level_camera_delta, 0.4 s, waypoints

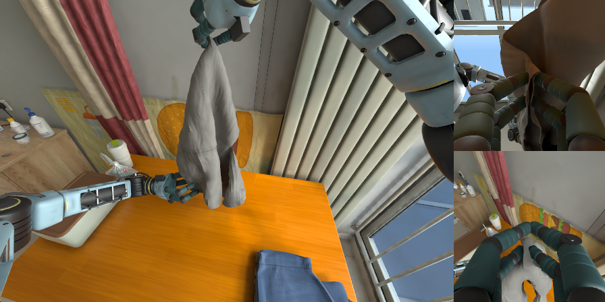R -35 36 412, -43 46 78, 88 0 48, 0, tips 19 -3 131, 19 6 132, -19 4 131, -19 -12 132. L -103 440 345, 98 -16 -14, 14 0 99, 0, tips 19 10 129, 19 -7 128, -19 -8 129, -19 8 129. Base. Head 8 40. Camera 749, 0 64 76, 100 0 0

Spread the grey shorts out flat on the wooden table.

R523522490499495499500t500524485i500465474m500467476r500536477 L439477497502500517499t500482491i500525485m500527484r500473483 B500500500 E499500
